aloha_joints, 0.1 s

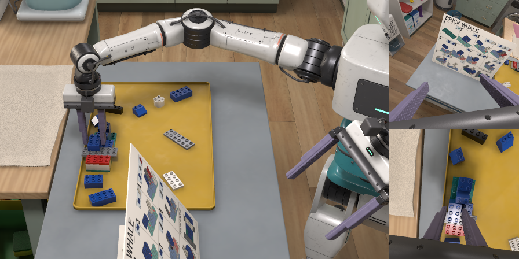R joints -47 100 35 50 -77 85 117, 344 -730 60, 0 0 -100, -48 88 0, 37. L joints 108 21 -75 86 96 -73 43, 541 -53 323, 38 -53 -76, -51 -81 30, 128. Torso joints 342. Base. Camera 1401 172 1185, -68 -38 -62, -49 87 1
[1.883, 0.370, -1.308, 1.495, 1.670, -1.275, 0.751, 1.00, -0.816, 1.742, 0.612, 0.865, -1.345, 1.488, 2.044, 0.29, 0.342, 0.000, 0.000, 0.000]

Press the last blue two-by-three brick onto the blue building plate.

[1.883, 0.370, -1.308, 1.495, 1.670, -1.274, 0.751, 1.00, -0.780, 1.748, 0.613, 0.864, -1.363, 1.520, 2.048, 0.29, 0.342, 0.000, 0.000, 0.000]
